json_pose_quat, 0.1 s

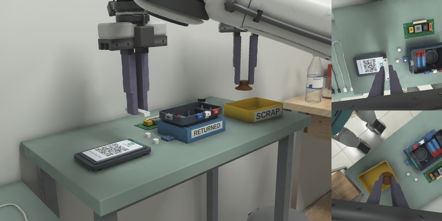R 412 -94 105, 1 0 -100, 87 49 1, 23. L 517 209 89, 0 0 -100, -28 -96 0, 13. Base. Camera 97 722 257, 55 -80 -26, -83 -56 -3
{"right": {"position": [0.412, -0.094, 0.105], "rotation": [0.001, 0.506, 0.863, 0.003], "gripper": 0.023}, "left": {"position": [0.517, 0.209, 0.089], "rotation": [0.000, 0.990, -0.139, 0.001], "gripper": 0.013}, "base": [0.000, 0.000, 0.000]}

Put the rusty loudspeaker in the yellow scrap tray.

{"right": {"position": [0.404, -0.111, 0.081], "rotation": [-0.001, 0.506, 0.863, -0.001], "gripper": 0.000}, "left": {"rotation": [0.000, 0.990, -0.139, 0.000], "gripper": 0.000}}
